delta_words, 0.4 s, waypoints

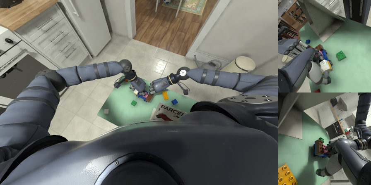R 98 592 259, -33 93 17, -84 -21 -51, 52, tips 15 1 124, 15 93 125, 6 44 74, -10 40 66, -21 39 60. L -16 598 252, -12 99 5, -85 -13 51, 25, tips 17 -19 107, 17 -73 108, 6 -44 64, -10 -43 57, -22 -42 51. Base. Head -13 67. Camera 654, 0 92 39, 100 0 0

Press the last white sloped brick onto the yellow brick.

R right 1 down 2 tipright 1 close 1t500500500i501496501m501500500r500500499l500500500 L up 1 open 2t500501499i500497499m500502510r500502509l500503508 B500500500
